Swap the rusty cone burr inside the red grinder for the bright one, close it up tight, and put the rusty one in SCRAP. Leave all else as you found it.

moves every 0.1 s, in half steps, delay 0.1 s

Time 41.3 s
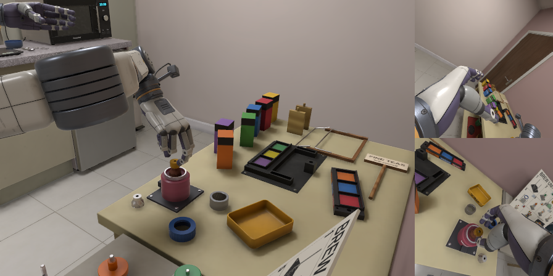C525 R482593419501600500572500430034t515523625i524571625m506571625r490540566l479539559e460534355 L395523492593517469467506406096t515512623i521394624m504394625r487393622l472396602e308593483

R500514500500510500500t500506500i500495500m500495500
Rt500505500i500495500m500495500
Rt500504500i500495500m500495500
Rt500499500i500494500m500495500
Rt500501500i500498500m500499500
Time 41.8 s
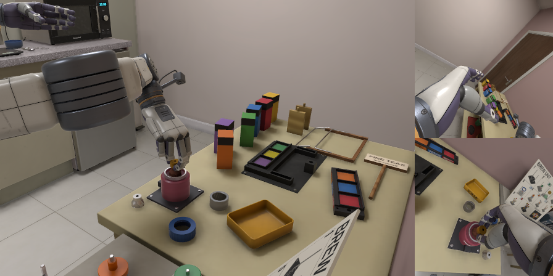C525 R482596419501600500567500426019t515529625i524563626m506563625r490540566l479539559e460535357 L395523492593517469467506406096t515512623i521394624m504394625r487393622l472396602e308593483

R500500500500498500500t501512497i499495498m500496498l500500499
R500500500500490500500t502524492i498491496m500492496r500500497l500500497
R500500500500480500500t503530488i498486495m500488494
R500500500500468500500r500500497l501500497
R502500498500456500500r500500497l501501498
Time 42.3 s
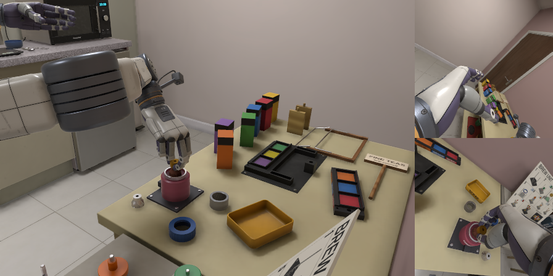C525 R482596419500600500573500431015t515532624i524562625m507562625r490540563l479539557e460535354 L395524492593517469467506406096t515512623i521394624m504394625r487393622l472396602e308593483

R502500500500440500500i497486495m499488495l501501498e503496450
R502500500500424500500r500500497l500500498
R502500500500406500500
R502500498500392500500r500501497l500500498
R502500500500384500500e492526388
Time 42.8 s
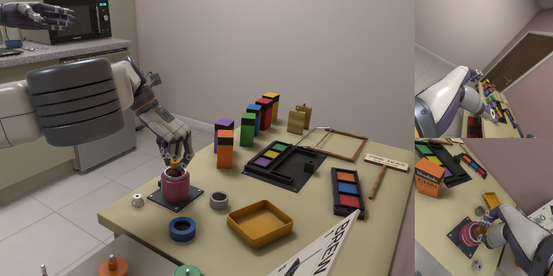C525 R482596419500600500598500482015t515532624i524562625m506562625r490540559l479540554e461537338 L395523492593517469467506406096t515512623i521394624m504394625r487393622l472396602e307593483

R500500500500380500500
R500500500502382502500t504528489r500501499l500501499
R500500500502386502500
R500500500502394500500
R500500500502398500500r500501499l500501499e489514464
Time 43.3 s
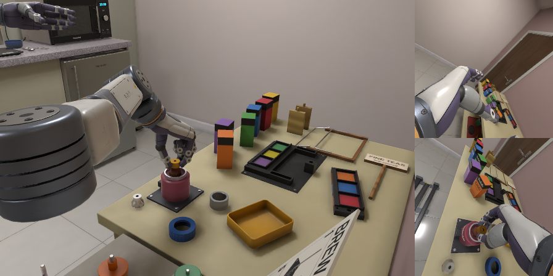C525 R482596419500600500578501562015t515532624i524562625m506562625r490541557l478541552e458543320 L396523492593517469467506406096t515512623i521394624m504394625r487393622l472396602e308593483

R500500500500404500500
R500500502500406500500
R498500502500408498500m499487494r499501499
R498500500500404500500
R498500500500398500500e519512554
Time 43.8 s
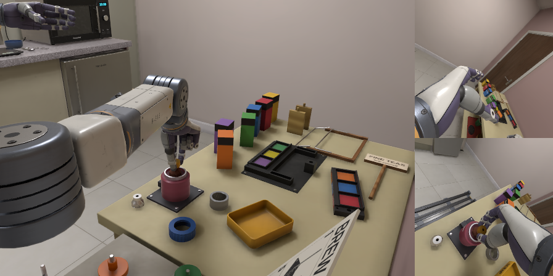C525 R482596419500600500504500600015t515532624i524562625m506562625r490542556l478542551e457545319 L396523492593517469467506406096t515512623i521394624m504394625r487393622l472396602e307593483

R498500500500390500500
R498500500500384500500
R498500500500380500500
R498500500500380500500e514496618
R498500500500382500500
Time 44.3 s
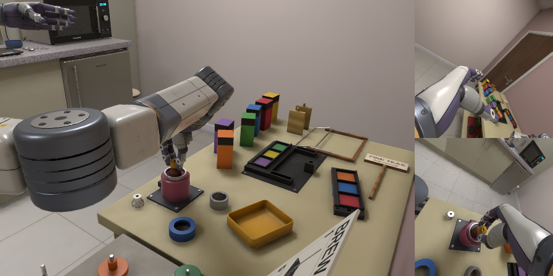C525 R483596419501600500431501572015t515532624i524562625m506561625r490543556l478542551e461547334 L396523492593517469467506406096t515512623i521394624m504394625r487393622l472396602e307593483

R498500500500380500500e498486626
R498500500498380500500
R498498500498380498500e484482608
R496500500498388498500e480466590
R498498498498400498500t503527489m500490495e477446570
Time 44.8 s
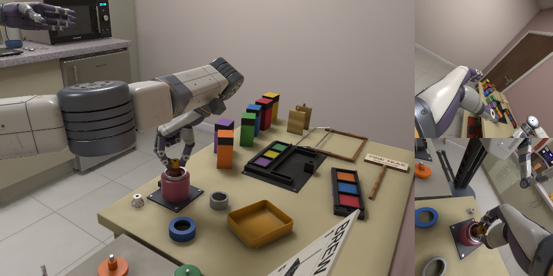C525 R482596419500600501403500475015t516531624i524562625m506561625r490543556l478542551e460543365 L396524492593517469467506406096t515512623i521394624m504394625r487393622l472396602e308593483

R498498498498420498500t501513496i499493498m500495498e479448550
R500498498498440498500t499500500i500501500m500501500
R500500498498464498500t499498500i500503500m500503500e490478514
R502500496500482498500t499497500i500504500m500505500
Rt499492499i500509500m500510500r500499502l500499502
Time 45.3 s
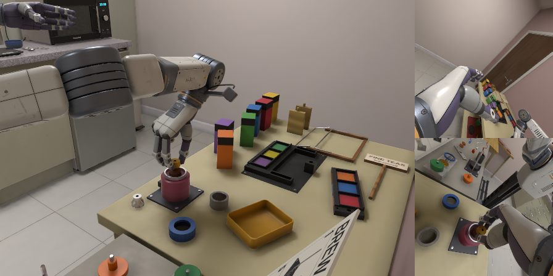C525 R482596419499600500428500431020t516528625i524564625m506562625r490543556l478542551e457535372 L396523492593517469467506406096t515512623i521394624m504394625r487393622l472396602e307593483

Rt499492499i500507500m500508500r500499503l500499503
Rt499495500i499504500m500505501r500498507l501498505
R500500500t499500500l501499503
Rr500500503l501498504
R500498500500508500500r500500502
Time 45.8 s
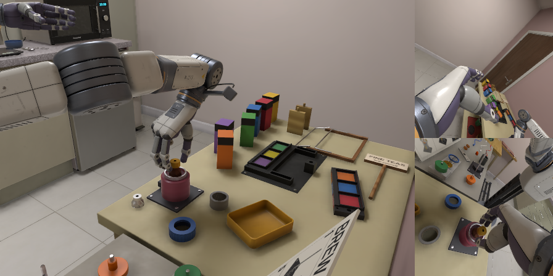C525 R482596419500600500429500430035t515521624i524571625m506571625r490540562l478540556e457535372 L396523492593517469467506406096t515512623i521394624m504394625r487393622l472396602e307593483

R500494500500524500500r500500502l501499503
R500494500500546500500r500500502
R500496500500566500500r500500502
R502500498500588500500e513504454
R502502498500604500500
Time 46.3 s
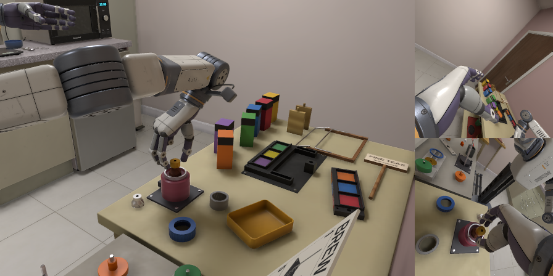C525 R482595419500600500410500456034t515522624i524571625m506571626r490540565l479539559e458537367 L395523492593517469467506406096t515512623i521394624m504394625r487393622l472396602e307593483

R500500500500614500500
R500500500500618500500e520526386
R500498500502620500500
R502498498502622500500
R500498498502620500500e490502370
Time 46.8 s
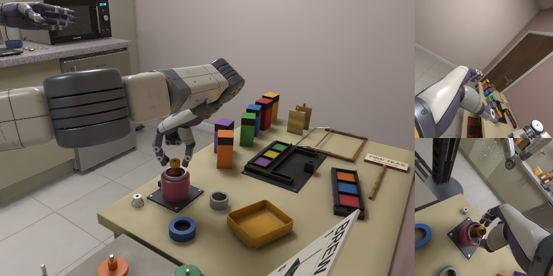C525 R482595419501600499407501537034t515522624i524571625m506571626r490540566l479539559e461540348 L395523492593517469467506406096t515512623i521394624m504394625r487393622l472396602e307593483

R498498500502620500500
R498498500502616498500
R498498500502608498500
R500500500502600498500
R498500502502594500500
